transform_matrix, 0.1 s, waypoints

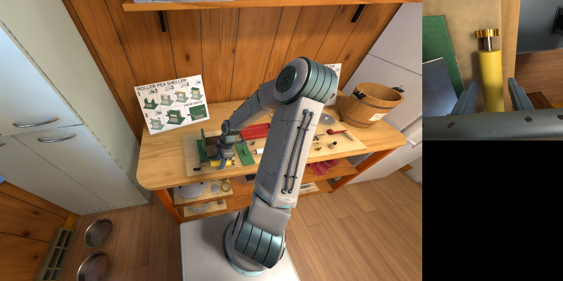R 431 -1 47, -14 21 -97, -99 -3 14, 48. Base. Camera 1 135 722, 66 -13 -74, -20 -98 0
matrix: 0.006 -0.990 -0.140 0.431 -0.978 -0.035 0.206 -0.001 -0.208 0.136 -0.969 0.047; gripper: 0.048
base: 0.000 0.000 0.000

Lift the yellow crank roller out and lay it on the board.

matrix: 0.006 -0.990 -0.140 0.431 -0.978 -0.034 0.205 -0.001 -0.208 0.135 -0.969 0.049
